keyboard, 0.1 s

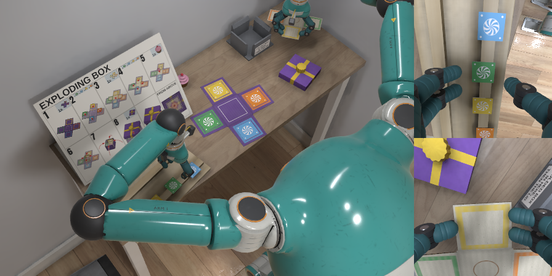R 290 1133 1123, 1 100 0, -96 1 27, 51, tips 0 -34 133, 12 33 135, -12 34 135. L -92 1140 598, -1 100 0, 75 0 -66, 47, tips 0 32 145, 12 -31 147, -12 -31 147. Base. Camera 2021, 0 85 52, 100 0 0

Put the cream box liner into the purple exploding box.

R> a7 s5 e4 x15
